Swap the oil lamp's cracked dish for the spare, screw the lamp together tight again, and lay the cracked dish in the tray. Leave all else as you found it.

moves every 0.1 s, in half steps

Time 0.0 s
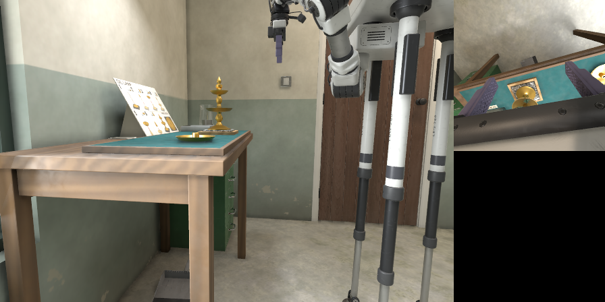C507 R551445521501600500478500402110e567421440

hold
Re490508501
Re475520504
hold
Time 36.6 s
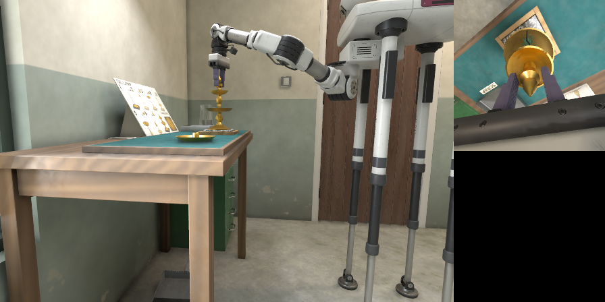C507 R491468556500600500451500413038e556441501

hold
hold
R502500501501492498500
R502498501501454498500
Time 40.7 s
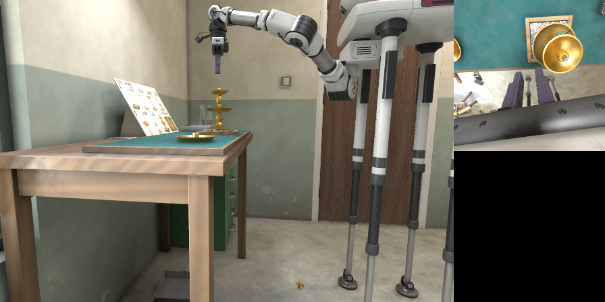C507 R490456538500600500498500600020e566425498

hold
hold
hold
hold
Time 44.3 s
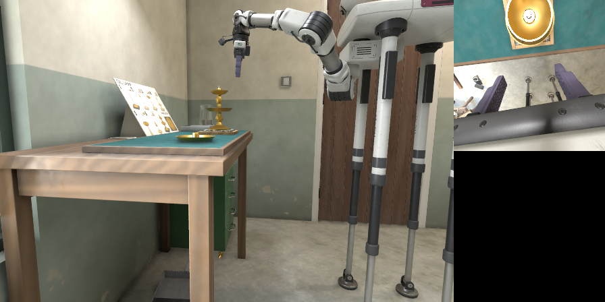C507 R514456552492600500507500600086e576425488

R589504561502508505500
R587506562502508505500e502506492
R589508563502510505500e486518497
R586508564502510505500e486508504
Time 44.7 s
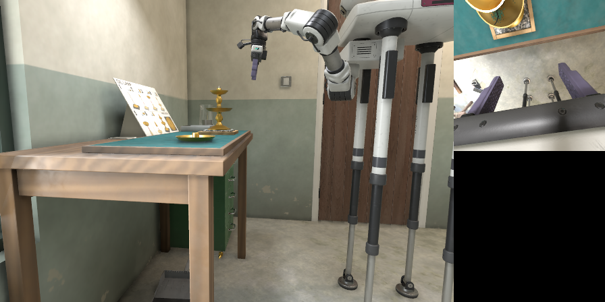C507 R533457564487599502513500599090e578426486

R585508566502508505500e494488515
R584508567501508507500e481492522
R577508563502508505500e464506528
R566508558502508505500e468498528
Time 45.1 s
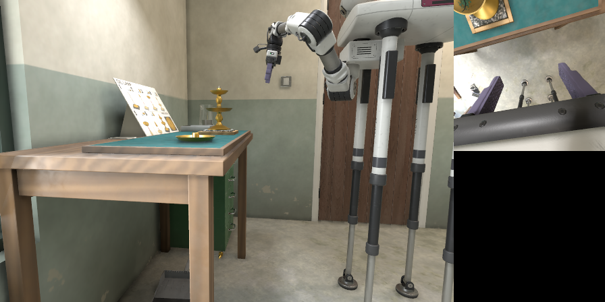C507 R550459578482598503519501598090e574425491

R551506544503506504500e481490526
R538504530501504503500e479498521
R519502515e482508513
Re491506504
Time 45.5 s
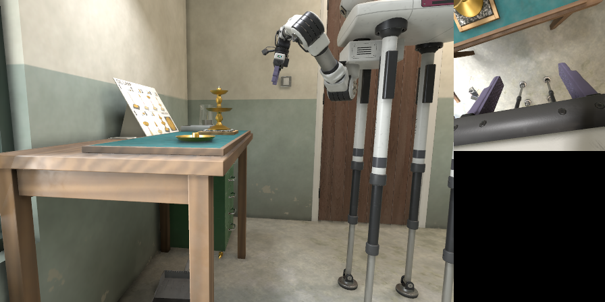C507 R558460585479598504522501598090e570424495

hold
R500500500
R501502503501500498515
R507506513500498496500
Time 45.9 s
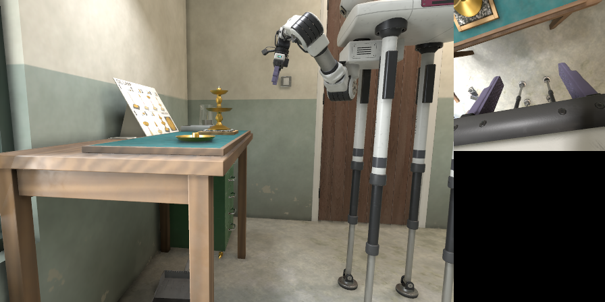C507 R558460585480598504522500598090e570424495

R514512524500496491500e472506526
R529524543500490484500e453510547
R541534562499486477500e438518566
R549540576498484474500e435518580
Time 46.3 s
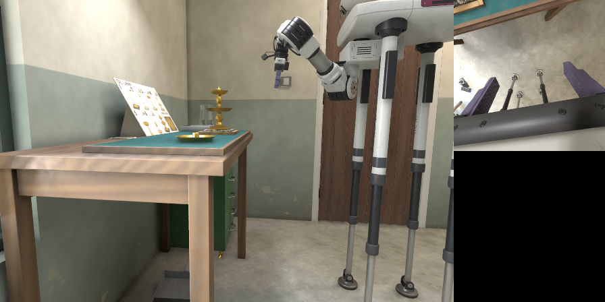C507 R562463592488599503517499599105e561426504

R553542582500482470500e432528588
R555544586500480470500e438534591
R555544586500480470500e449534588
R554542585501482469500e450550589
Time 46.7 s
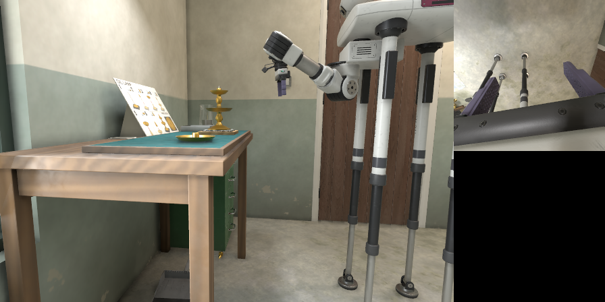C507 R575474611511599502501497600105e549432524

R554540583501482469500e457552586
R551540581500482470500e469540576
R546536574500484475500e480528564
R534526553502488480500
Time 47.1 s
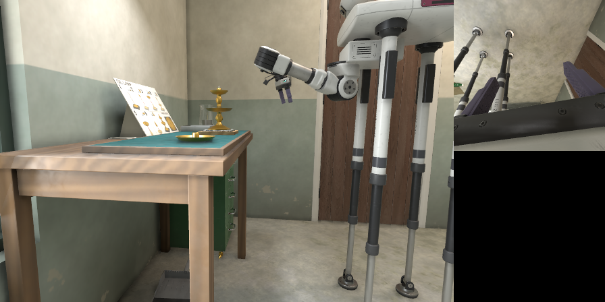C507 R586482628532595504488499599105e541440541

R520516534501492487500
R509506517501496494500
R503502506
hold
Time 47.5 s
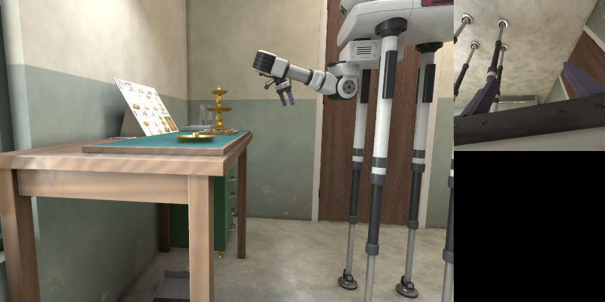C507 R589484633537593506485500599105e541443544

hold
hold
R497502498502512501500
R496506495503528504500
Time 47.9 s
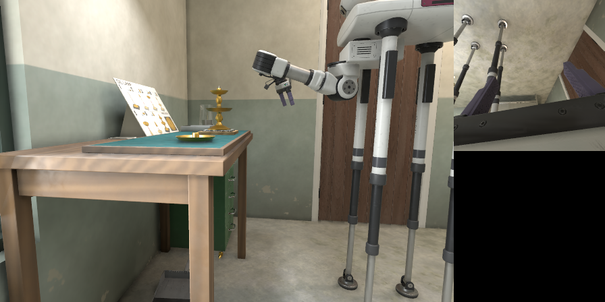C507 R589484633537593505487499599105e540443544

R492512493505548507500
R491514491506562510500
R491518488506574510500
R487520486506582510500e494532540
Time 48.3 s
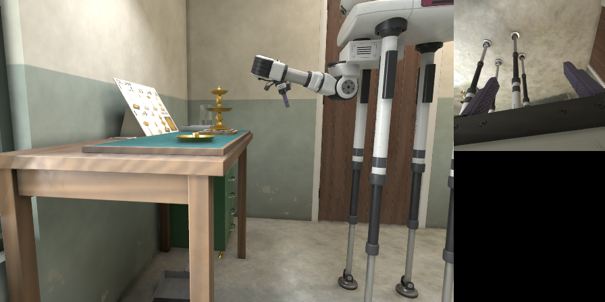C507 R587487631531595495530496595105e539447550

R484522487505586512500e497520535
R484520489503588511500e503490527
R485520489504588509500e511462517
R485520489503588506500e508472514
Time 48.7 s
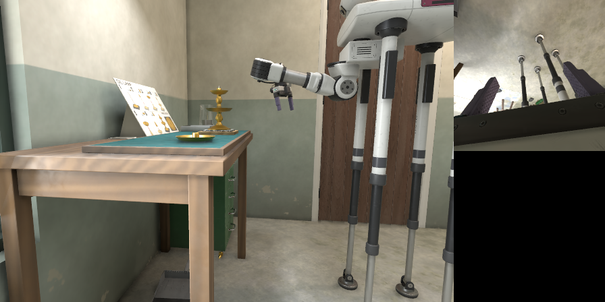C507 R584492628517597482581497559105e540446556

R484520489503588506500e509474509
R483520490503588506500e506482506
R484520491502588505500e502496505
R486520492500590504500e503488502
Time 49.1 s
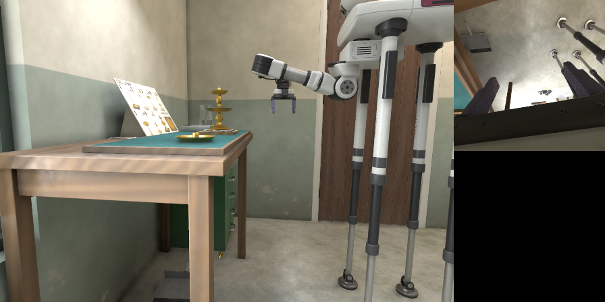C507 R580496626500598479600500498105e541443558

R485520494500590504500e504488497
R485520494498588503500
R485520494496588503500e496508491
R485520494496586503500e503488483
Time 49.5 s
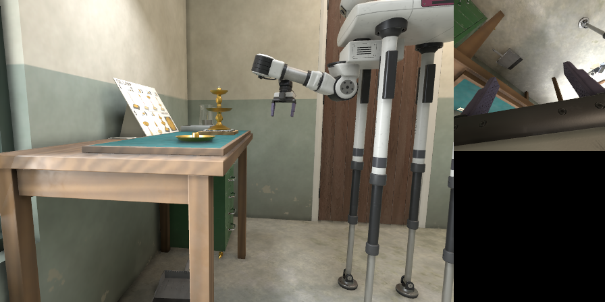C507 R577500625485597483578502438105e541443557

R487518495496580503500e502490480
R489516496495570502500e497508485
R492512498495554502500
R495508497496538503500
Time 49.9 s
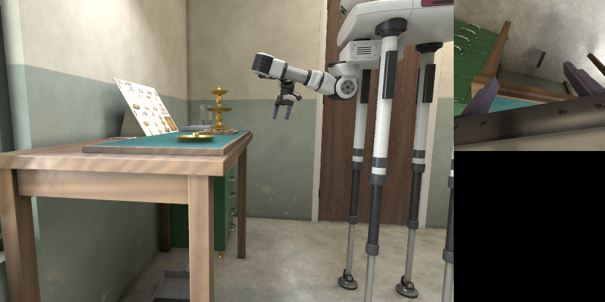C507 R575504624477597490538500407105e540443553

R498504499499520502500
R498502499
hold
hold
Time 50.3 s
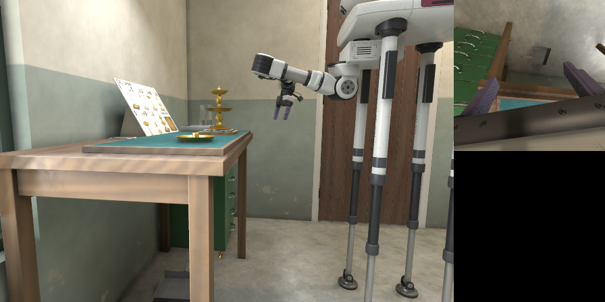C507 R574504624475597492529500404105e540444553

R499506490501488498460
R497514477503472499460
R494528458504448497460
R491538442506428497500
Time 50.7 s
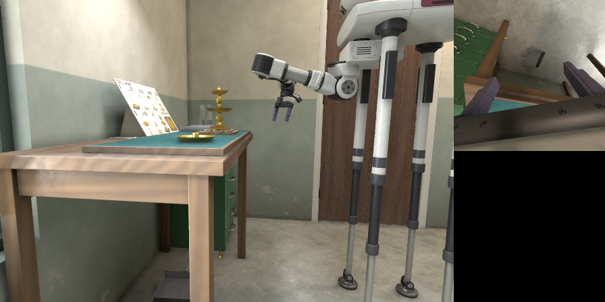C507 R574507619478597489548501412101e540444549

R489544434507414495460
R489548430507408495467
R492550432507406495500
R495554435507406495500e509534418
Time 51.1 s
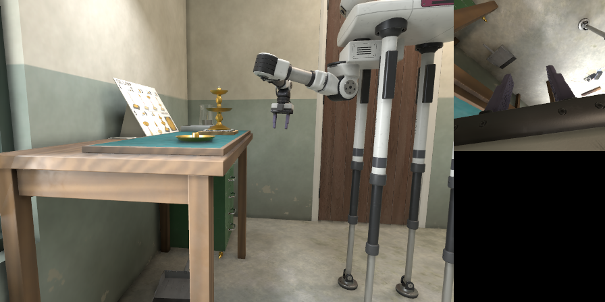C507 R572517605490598484591502460054e540448533

R496558441505406496500
R499562444505406496500
R502564451504404497500
R505568455503404499500
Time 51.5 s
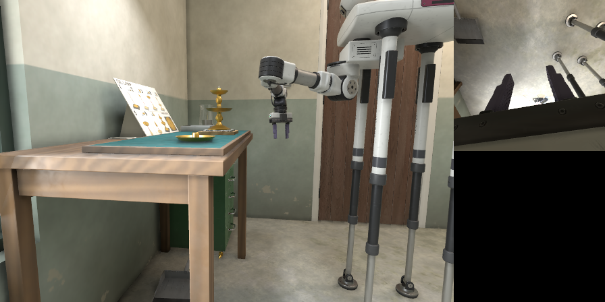C507 R571529594503599485598500519054e544456517

R506574460501406498500
R510578466501406498500e522550444
R512580475501406498500e523558451
R511580481499406497500
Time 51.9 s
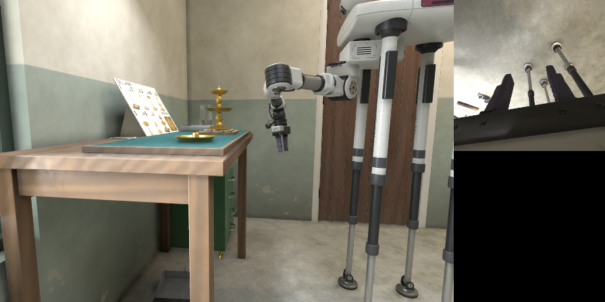C507 R573545586513599491563499578054e548466505

R506580490500406496500
R504580497504406493500e538578448
R499576506505406491500e544586449
R496574511506406490500
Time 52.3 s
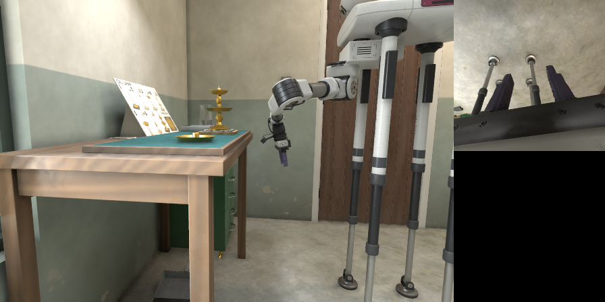C507 R575564585520598506491496599054e555482495

R489574519507406488500
R486572524510406487500
R483570530510406487500
R482568533511408488500
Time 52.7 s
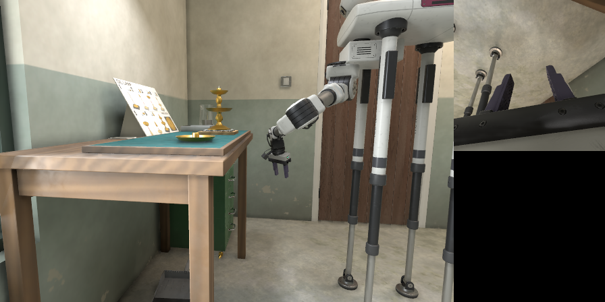C507 R572579590519595526429495570054e568500488

R482566533511412488500
R481560530511420488500e587596496
R485544523509438491500e586586502
R489528515505460496500e576570508
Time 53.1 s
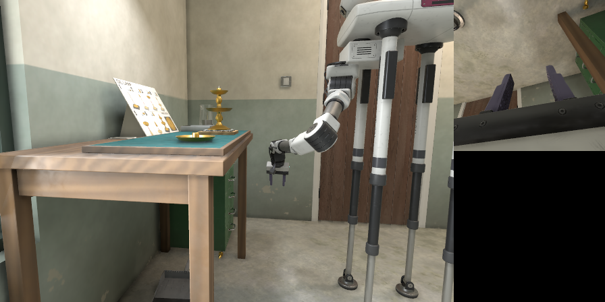C507 R568591597508591541402499521054e585520487

R494514506501480498500e544540506
hold
hold
hold
R500502500
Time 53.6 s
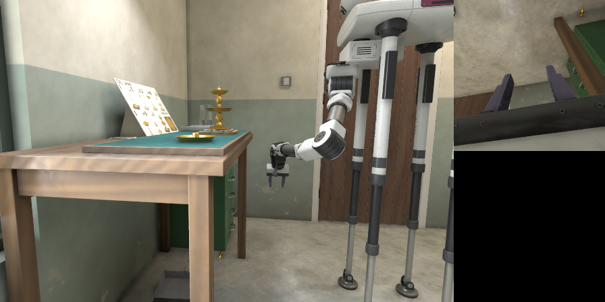C507 R568593598505591542401500512054e591525488

R500508500e500508500
R500518500e500518500
R500526500e501528498
R500534500e501536498
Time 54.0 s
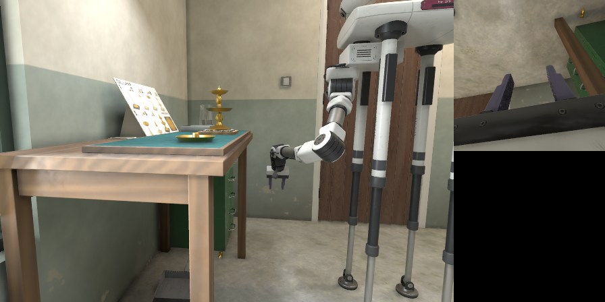C507 R568596598505591542401500512054e591528488

R500542500e500542500
R500552500e502546501
R499554502e502546501
R500546500e502544501
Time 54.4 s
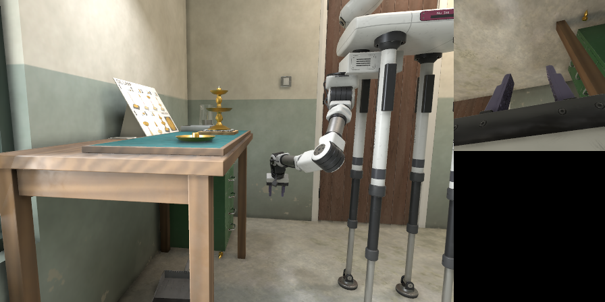C507 R568607598505591542401500512054e591538488

R500542500e501540498
R500542500e501540498
R500540500e498540499
R500540500e499542497
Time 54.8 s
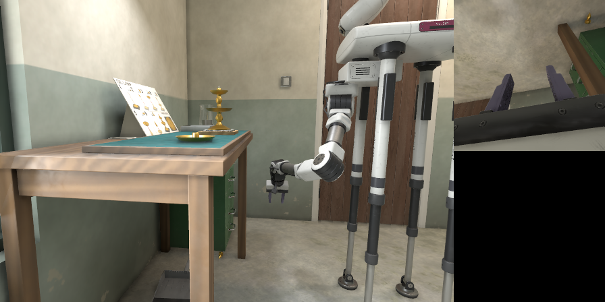C507 R568615598505591542401500512054e591547488

R500544500e501542498
R500544500e501542498
R500540500e501540498
R500538500e501540498
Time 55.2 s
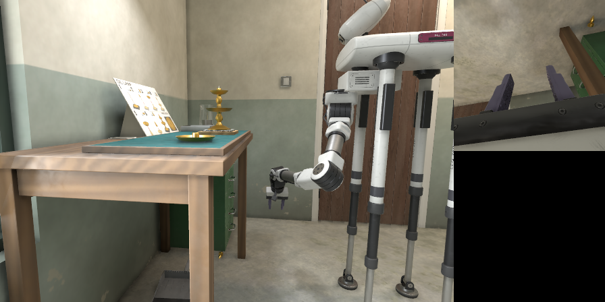C507 R568625598505591542401500512054e591555488

R500538500e501540498
R500542500e500542500
R500540500e501540498
R500540500e500538500
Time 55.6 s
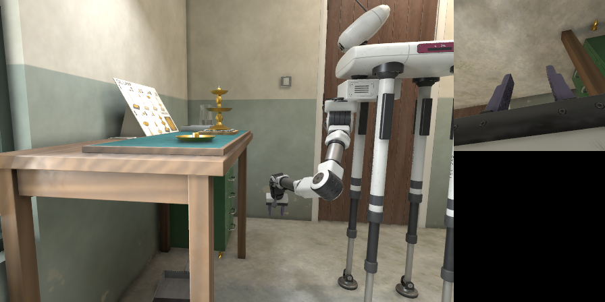C507 R568633598505591542401500512054e591564488

R500538500e499538497
R500540500e498540499
R500540500e501542498
R500542500e501542498
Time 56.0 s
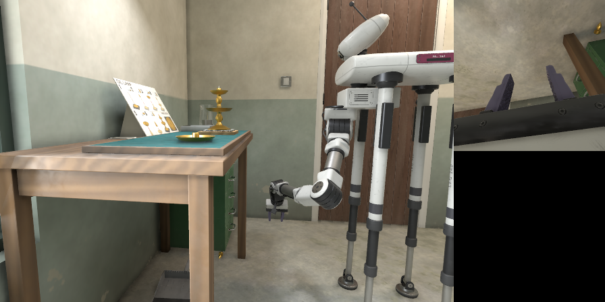C507 R568641598505591542401500512054e591572488

R500544500e500542500
R500542500e500542500
R500540500e501542498
R500540500e501542498
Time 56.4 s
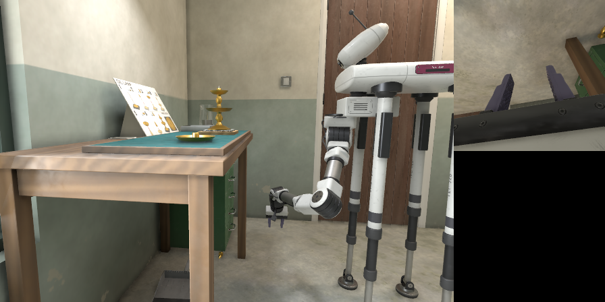C507 R568649598505591542401500512054e591581488

R500540500e501540498
R500534500e499538497
R500526500e497534496
R500516500e499522497
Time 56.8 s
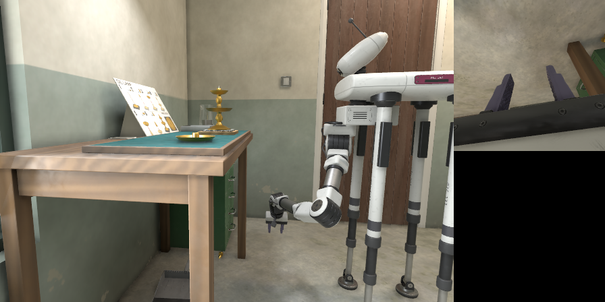C507 R568657598505591542401500512054e591590488

hold
hold
hold
hold
hold
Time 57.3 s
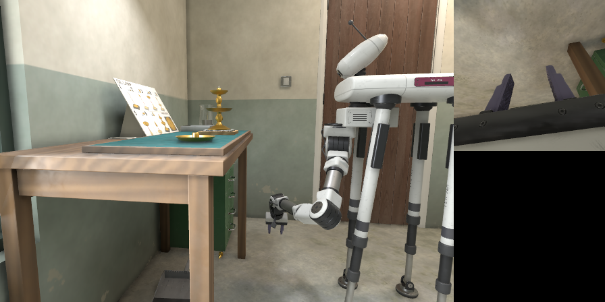C507 R568658598505591542401500512054e591590488

B504500500
B515500500
B530500500
B545500500
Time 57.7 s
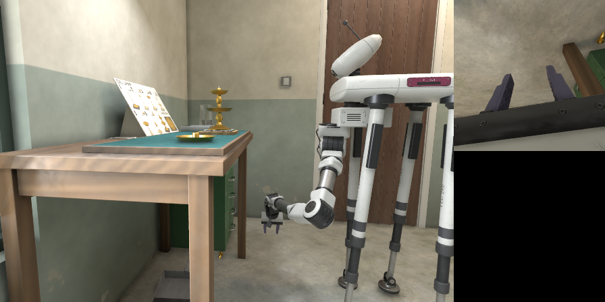C507 R560658600505591542401500512054e585591489

B555500499
B560500499
B561500500
B558500500
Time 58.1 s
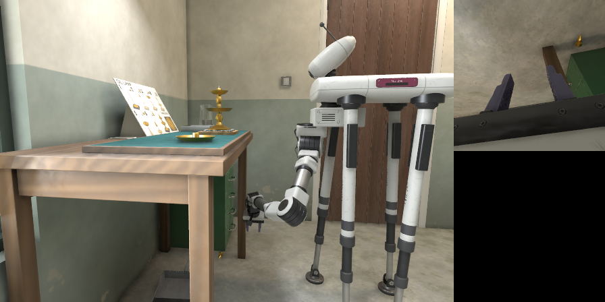C507 R535658605505591542401500512054e562591495

B551500500
B539500499
B525500500
B511500500
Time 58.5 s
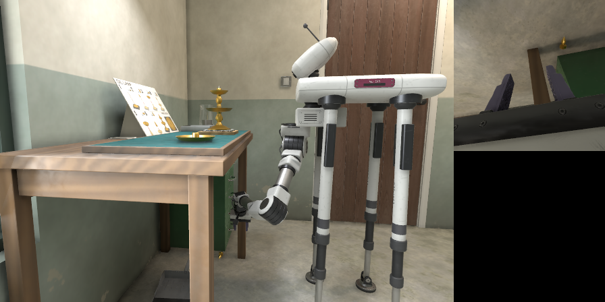C507 R521658609505591542401500513054e544591499

hold
hold
hold
hold
hold
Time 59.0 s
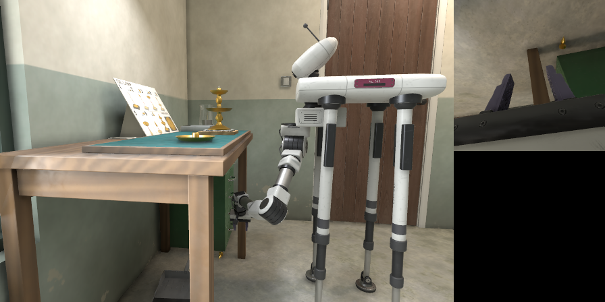C507 R521658609505591542401500512054e544591499

R493508512503500499500
R485516526505502498500
R472530546508504498500
R460542563512506500500
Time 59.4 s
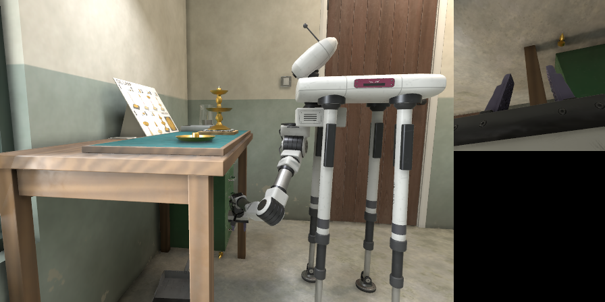C507 R519661613506590544401501513054e542593503

R454550575514506499500
R451552580515506497500
R449552584517506498500
R448552585517504498500
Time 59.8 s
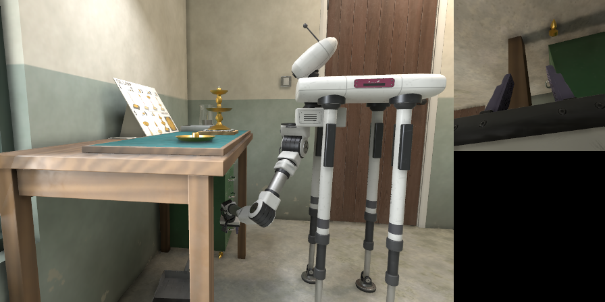C507 R508673631511584553402501519054e536601518

R448550585517504498500
R448546585517506498500
R449540584517506498500
R452532578514504499500
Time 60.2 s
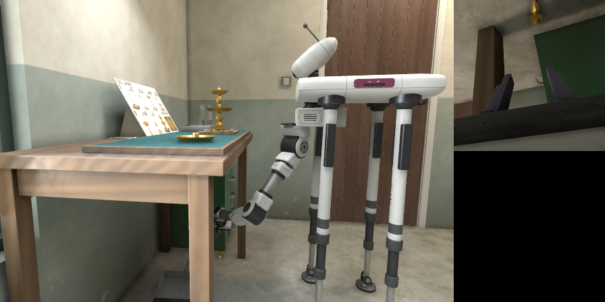C507 R499681646515577561403501523054e530607538

R464522560512502500500
R476514539509502500500
R487506520
hold
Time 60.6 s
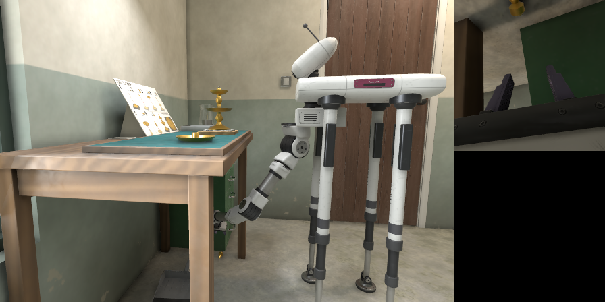C507 R492686658518572567403501525054e527607549

hold
R498500499
hold
R500510500e503512499
R500524500e503526499
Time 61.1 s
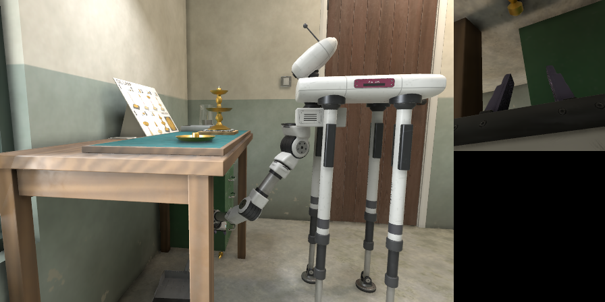C507 R492687658517572567403500525054e527608549

R500536500e500538500
R500534500e498536499
R500522500e498524499
hold
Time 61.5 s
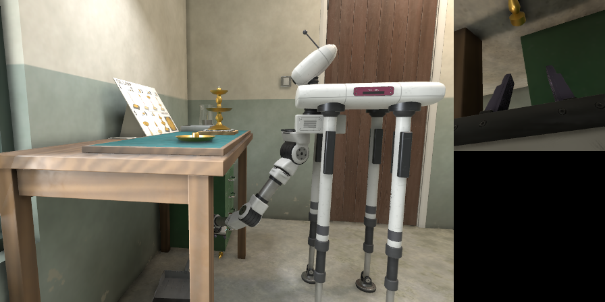C507 R492693658517572567403500525054e527615549

hold
hold
hold
hold
Re477480496
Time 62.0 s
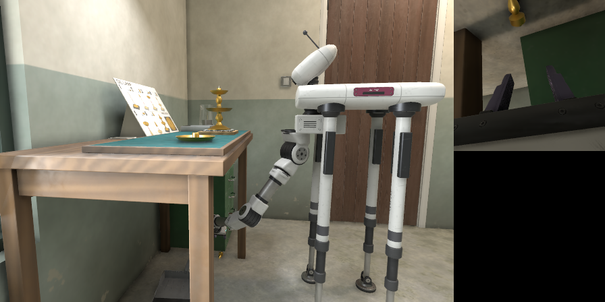C507 R492693658517572567403500525054e527615549

Re454460493
R500500500e443450496
Re444450501
Re449450506
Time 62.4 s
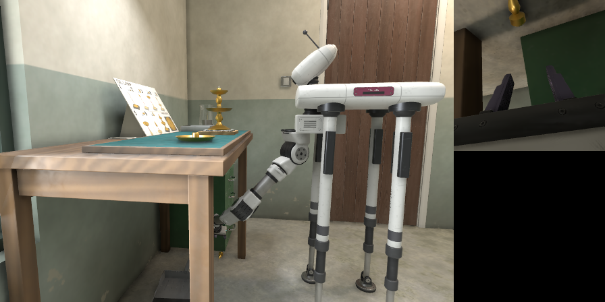C507 R492693658517573567403500525054e517605548

Re453452510
Re459454516
Re463456521
R499498502e468458521
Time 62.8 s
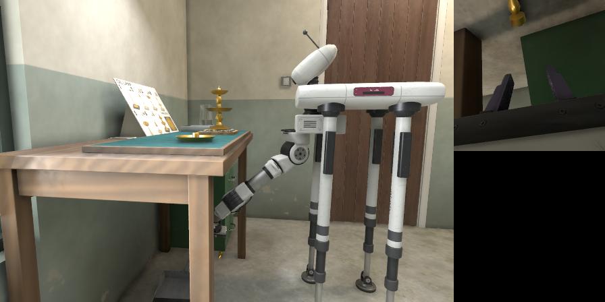C507 R492693658517572567403500525054e508595551

Re472464521
R500500500e481474517
Re491488509
hold
